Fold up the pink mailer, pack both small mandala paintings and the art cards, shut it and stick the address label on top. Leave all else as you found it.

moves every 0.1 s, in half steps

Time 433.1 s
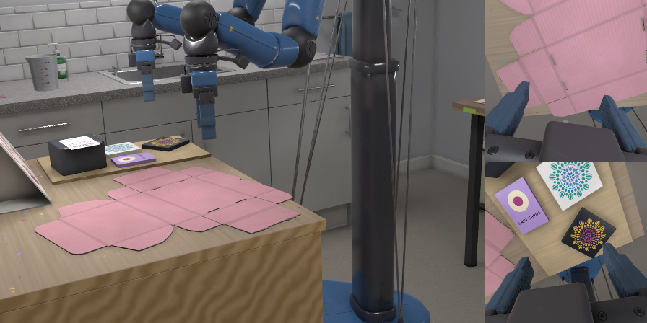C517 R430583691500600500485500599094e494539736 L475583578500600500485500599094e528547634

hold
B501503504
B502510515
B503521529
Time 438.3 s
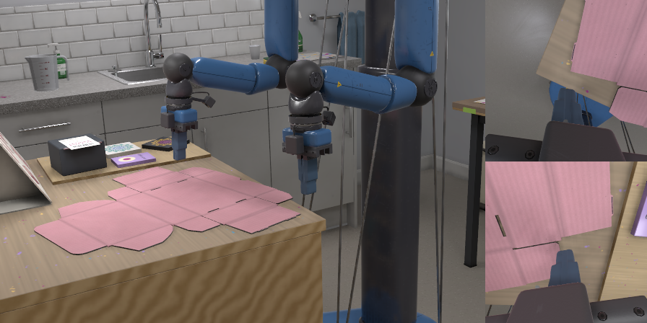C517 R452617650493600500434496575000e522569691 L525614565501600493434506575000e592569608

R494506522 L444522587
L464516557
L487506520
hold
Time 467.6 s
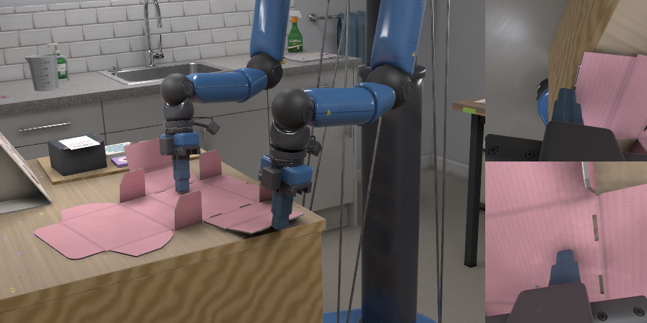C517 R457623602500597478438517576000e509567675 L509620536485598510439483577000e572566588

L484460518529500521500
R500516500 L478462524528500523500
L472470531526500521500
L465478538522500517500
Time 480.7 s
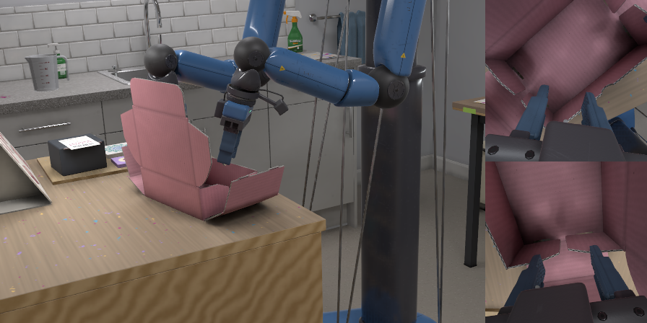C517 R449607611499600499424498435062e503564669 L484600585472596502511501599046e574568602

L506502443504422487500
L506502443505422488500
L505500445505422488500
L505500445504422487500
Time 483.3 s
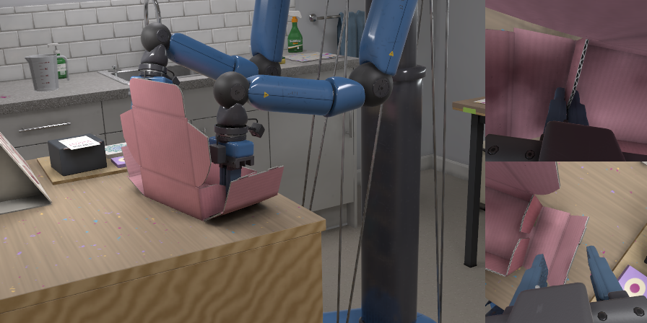C517 R434593630486592464409502542054e508568684 L485618567493600494437500577006e565565597

R447502546480566465500
R454518539483556465500
R466544523486538468500
R480574504492514473500
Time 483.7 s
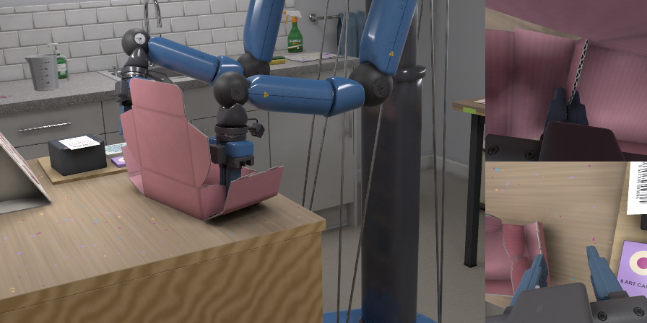C517 R424597638494590456438531572054e501566685 L485618567493600494437500577006e565565597

R494570495495500482500
R498536496
R499508499501500499500
hold
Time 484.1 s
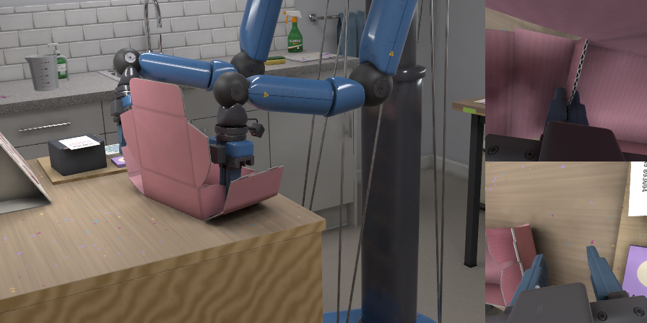C517 R423607638501589454441538572054e498566685 L485618567493600494437500577006e565565597

hold
R527506465488500492500
R551514433477500481500
R548518438474500479500
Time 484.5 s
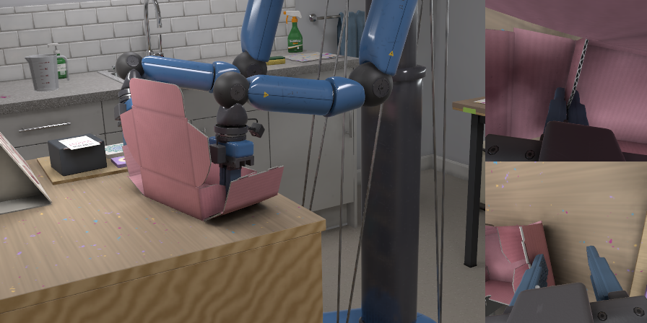C517 R428608631507584447444548568054e500566684 L485618567493600494437500577006e565565597

R536520455474500479500
R532524462475500480500
R531520460477500481500
R535502456487498488500
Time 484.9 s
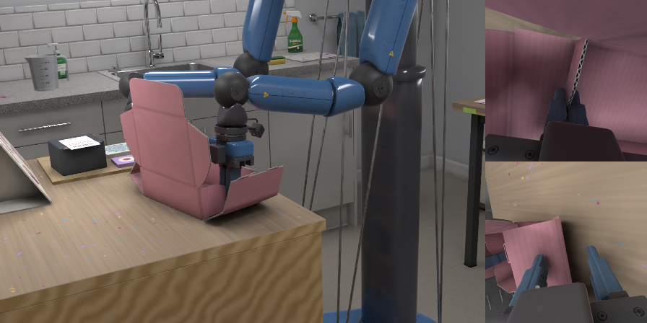C517 R436612622519570432454568557054e501566685 L485618567493600494437500577006e565565597

R538486453
R539482452501500501500
R536484455504500504500
R532490459509500508500
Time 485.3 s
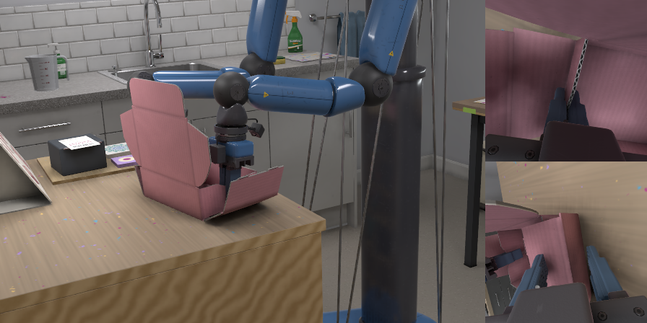C517 R444608612520570431454568556054e506567684 L485618567493600494437500577006e565565597

R528498463513500512496
R517508475516504521500
R507514490520508532490
R501518499522510539500
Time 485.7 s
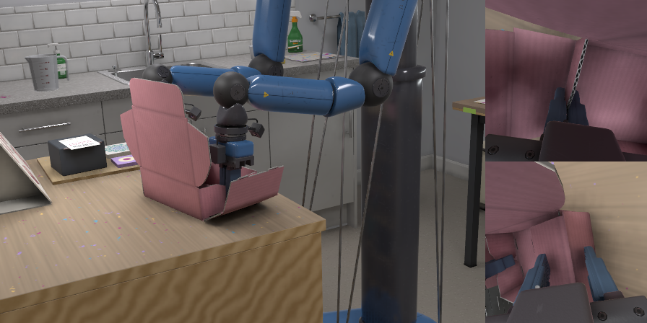C517 R448609607505580440446552566044e512568684 L485618567493600494437500577006e565565597

R500520500523510540493
R499520501523508543500
R499522501522506544494
R497520503523504546500
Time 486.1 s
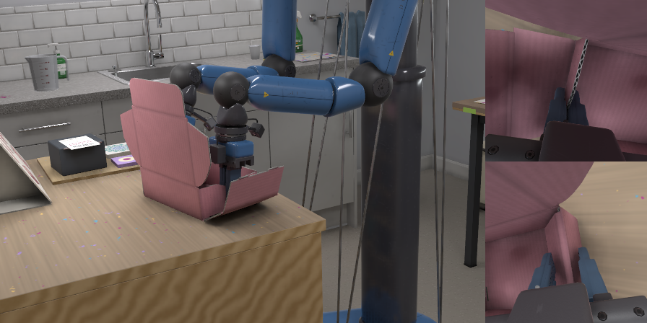C517 R448613607474586455438521576032e520569689 L485618567493600494437500577006e565565597

R497520503523502543495
R496522504514500526496
R496528504503500508500
R496528504
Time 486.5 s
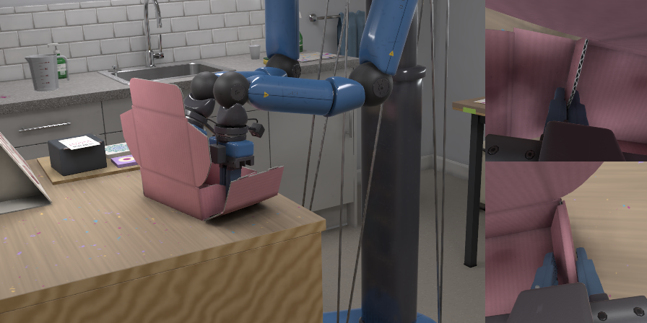C517 R448616608456582463436501577028e523569692 L485618567493600494437500577006e565565597

R496530504
R495528506
R495526506
hold
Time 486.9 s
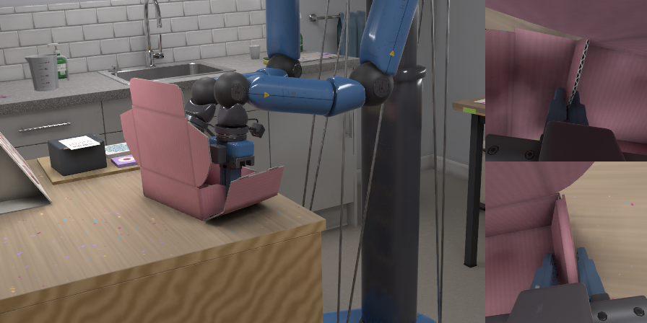C517 R448619608456582462436502577030e523569692 L486618567492600494437500577006e564565597

hold
hold
hold
R493506510506502500490
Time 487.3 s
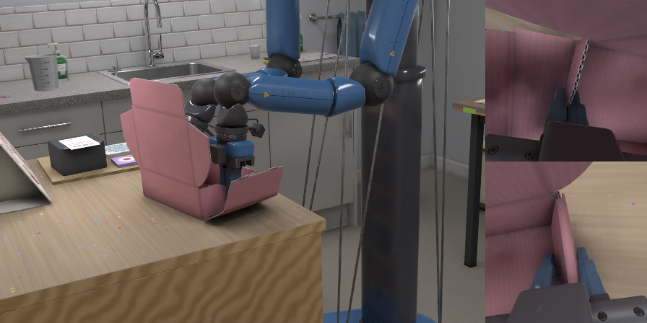C517 R448619608457582462436502577030e523569692 L486618567492600494437500577006e565565597

R491498513506502500490
R489498512506500500490
R490500507
hold
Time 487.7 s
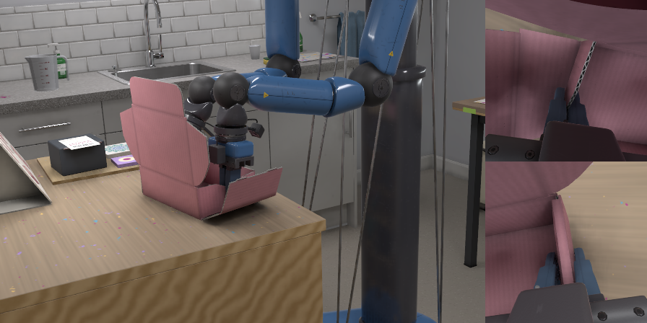C517 R447619609458583463436502577022e523569692 L485618567493600494437500577006e565565597

R496504504503502503490
R497512503503502503490
R496520502504500501490
R497524500
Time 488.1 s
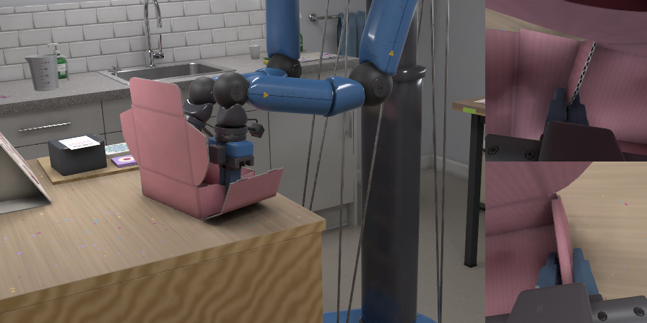C517 R447619610457582462436503577019e523569692 L485618567493600494437500577006e564565597

R499532501504500501490
R499538501
R500542500
R500544500
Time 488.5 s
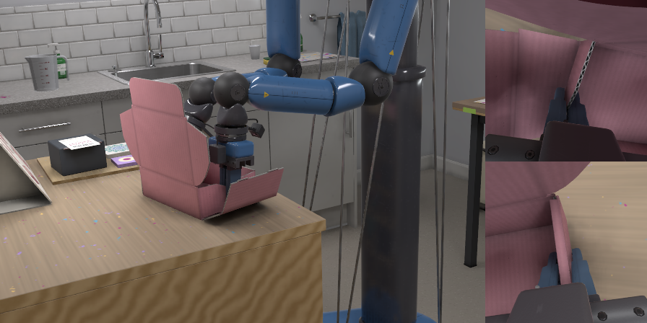C517 R446619610456582462436502577017e523569692 L485618568493600494437500577006e564565597

R500546500506502500510 L500508500501500499512
hold
R500546500 L500502497500500500524
R499542499501502501491 L503468497496500504500
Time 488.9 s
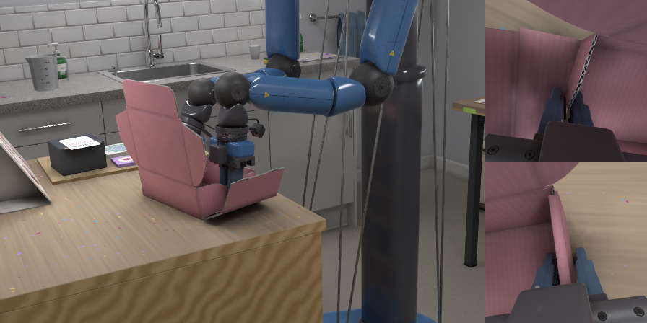C517 R447620610459584464436501577027e523569691 L486618568492599494436500577022e565565597

L501426496492500512525
L502408491491500516500
R496536496 L505410483489500517514
R496522496 L514424470493498523500
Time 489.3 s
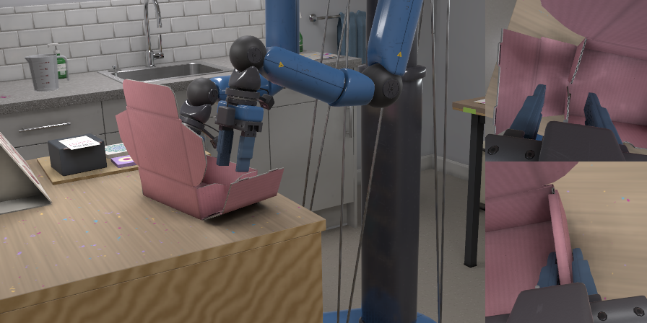C517 R447621610460584465436501577019e522569691 L488598566479597486437497577053e570567599

R497508494 L525442455497498527500
R497506494 L535464438504500522500
L546482426509500517500
L552492423512500514500
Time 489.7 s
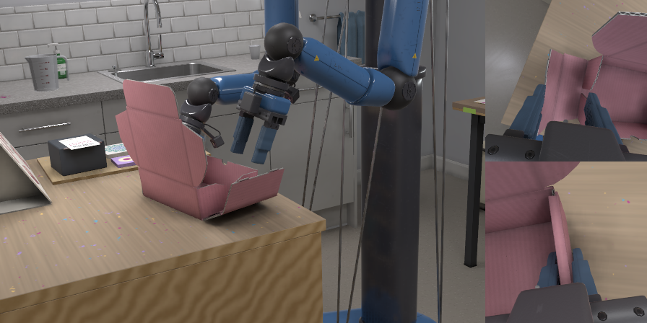C517 R447620610459584464436501577019e523569691 L497591552463593490438484576053e578568599

L550498424512500514500
L542514430516500512500
R499510499 L531536442519500509500
L513562465521502503500
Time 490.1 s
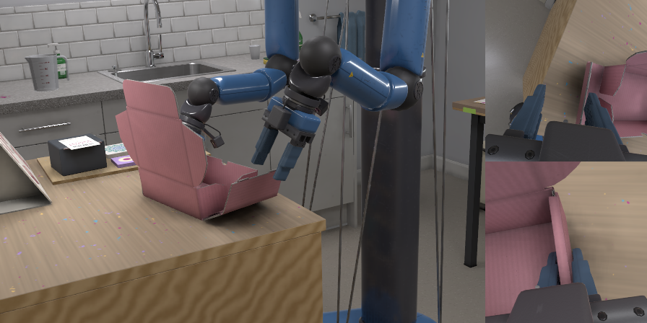C517 R447620609458584464436501577018e523569691 L505596538456590502440468573053e580568596

L494580492523504502500
L470562527524502509500
L454534553526500519500
L457522553526500521500
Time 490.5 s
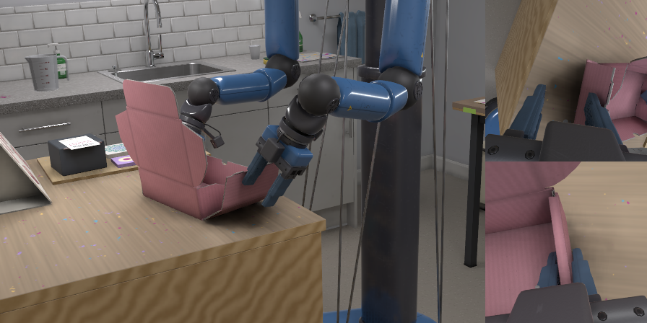C517 R447620609458584464436501577018e523569691 L498607545448583520445449566053e579568594

L466522543525500520500
L469522537525500520500
L468520538523500519500
L465508541513500512500
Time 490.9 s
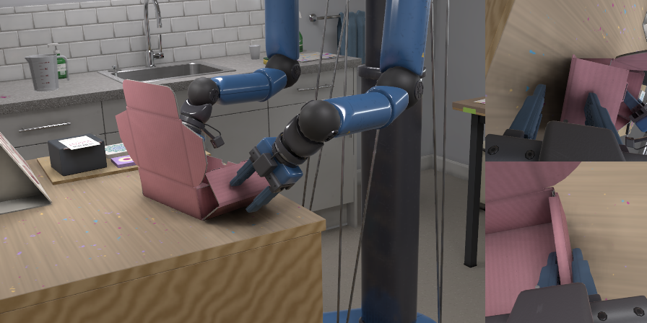C517 R447620609458583464436501577018e523569691 L492611554436569534454431556054e580568595

L465494544
L464488545499502499500
L465488544496502496500
L466492540491500492500
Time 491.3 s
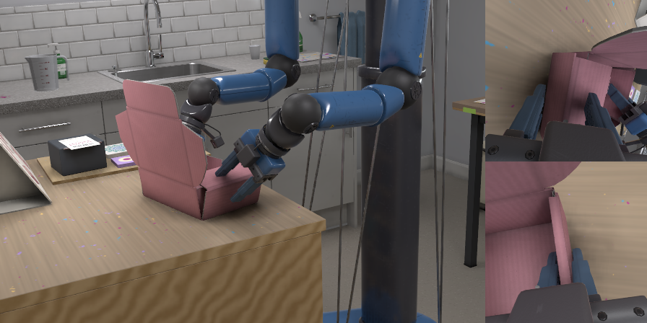C517 R447620609458583464436501577018e523569691 L484608563437571533454432557054e580568597

L470498535485500489496
L483508522475496488500
L493516507464492486490
L499518501458490486500
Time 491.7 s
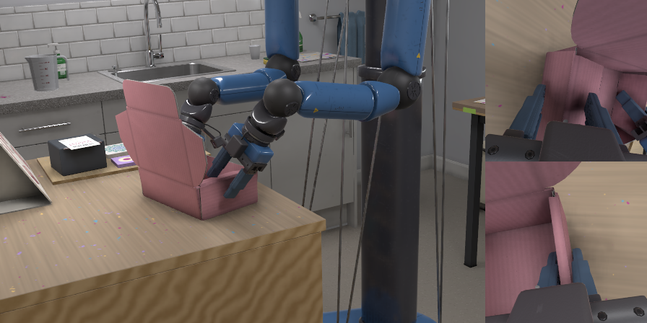C517 R447620609458583464436501577018e523569691 L481610568443581514445450567050e581569601

L501520499456490486484
L503522497453492484500
L503520494451494485494
L503520494448496485500
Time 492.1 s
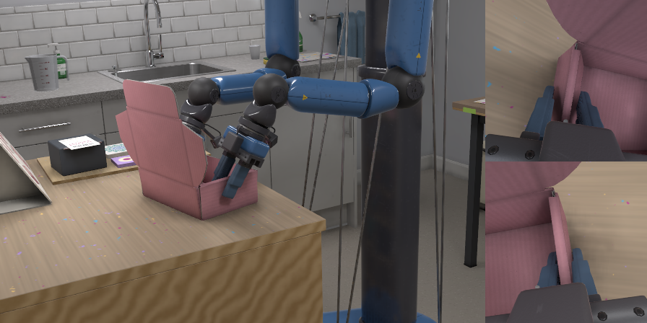C517 R447620609458583464436501577018e523569691 L481614567452586481438482576032e584569604

L504520496453498487496
L505520494470498491500
L505522494
L504522493
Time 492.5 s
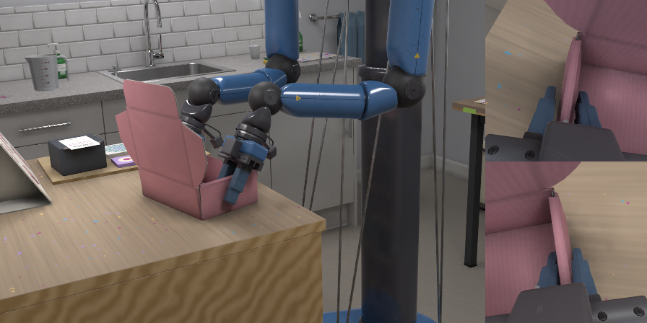C517 R447620609458583464436501577018e523569691 L482618567457583465436500577028e585569605

L503522494
L501518496
L503514497
L501514496
